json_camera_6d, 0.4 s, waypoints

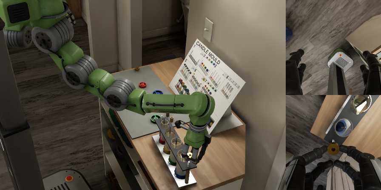R 191 232 1375, 0 79 61, 58 -50 64, 22, tips 19 -19 146, 18 20 146, -18 9 143, -18 -9 143. L -462 -413 2083, -1 79 61, 95 20 -25, 126, tips 18 74 147, 18 -74 147, -18 -74 147, -18 74 147. Base. Camera 1200, 0 -79 -61
{"right": {"position": [0.191, 0.232, 1.375], "rotation": [-0.813, -0.357, 0.460, 0.582, -0.498, 0.643], "gripper": 0.022, "thumb": [0.019, -0.019, 0.146], "index": [0.018, 0.020, 0.146], "middle": [-0.018, 0.009, 0.143], "ring": [-0.018, -0.009, 0.143]}, "left": {"position": [-0.462, -0.413, 2.083], "rotation": [0.322, -0.575, 0.752, 0.947, 0.202, -0.251], "gripper": 0.126, "thumb": [0.018, 0.074, 0.147], "index": [0.018, -0.074, 0.147], "middle": [-0.018, -0.074, 0.147], "ring": [-0.018, 0.074, 0.147]}, "base": [0.000, 0.000, 0.000]}

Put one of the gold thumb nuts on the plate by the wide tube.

{"right": {"position": [0.192, 0.246, 1.387], "rotation": [-0.813, -0.352, 0.464, 0.582, -0.502, 0.640], "gripper": 0.007, "thumb": [0.019, -0.010, 0.143], "index": [0.018, 0.008, 0.142], "middle": [-0.018, 0.009, 0.143], "ring": [-0.018, -0.008, 0.143]}, "left": {"position": [-0.462, -0.413, 2.082], "rotation": [0.322, -0.575, 0.752, 0.947, 0.201, -0.252], "gripper": 0.126, "thumb": [0.018, 0.074, 0.147], "index": [0.018, -0.074, 0.147], "middle": [-0.018, -0.074, 0.147], "ring": [-0.018, 0.074, 0.147]}, "base": [0.000, 0.000, 0.000]}
